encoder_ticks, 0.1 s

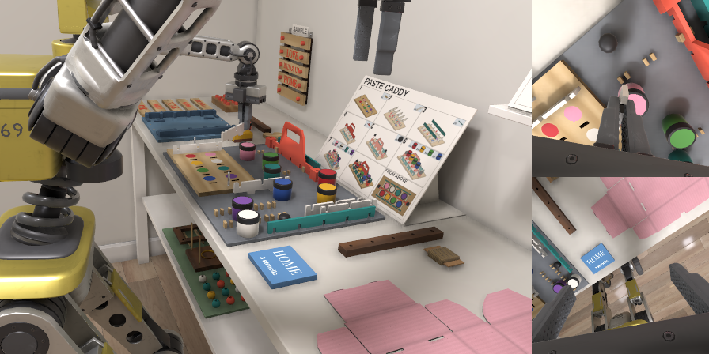R joints 147 33 -121 82 -46 102 -128, 420 -200 408, 0 0 -100, -19 -98 0, 110. L joints 111 81 -118 81 -86 83 49, 399 541 106, 1 1 -100, 77 -63 0, 5. Torso joints 379. Base. Camera 131 -798 487, 23 90 -37, 97 -23 6
3720,2427,672,2986,1527,3207,588,110,3307,2973,709,2969,1068,2993,2610,5,379,0,0,2048

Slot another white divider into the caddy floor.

3720,2428,672,2986,1526,3207,588,110,3306,3039,720,3073,1033,3003,2485,0,379,0,0,2048
